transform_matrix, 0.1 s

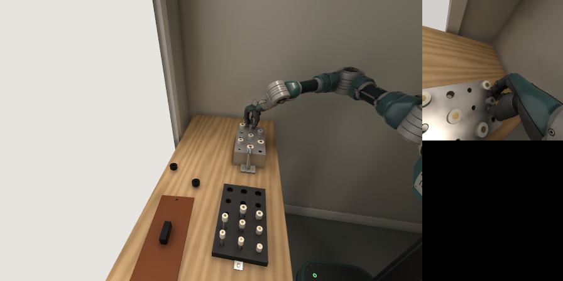R 525 -427 944, -1 -1 -100, 68 -74 0, 13, tips 15 32 124, 23 59 125, 7 61 125, -10 43 56, -22 41 51. Base. Camera 583 391 1439, 13 -80 -59, -99 -15 -1
matrix: 0.736 0.677 -0.009 0.525 0.677 -0.736 -0.010 -0.427 -0.013 0.001 -1.000 0.944; gripper: 0.013; thumb: 0.015 0.032 0.124; index: 0.023 0.059 0.125; middle: 0.007 0.061 0.125; ring: -0.010 0.043 0.056; little: -0.022 0.041 0.051
base: 0.000 0.000 0.000

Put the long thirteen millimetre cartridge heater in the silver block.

matrix: 0.736 0.677 -0.011 0.525 0.677 -0.736 -0.009 -0.427 -0.014 -0.001 -1.000 0.944; gripper: 0.015; thumb: 0.015 0.031 0.124; index: 0.023 0.061 0.125; middle: 0.007 0.063 0.125; little: -0.021 0.041 0.051
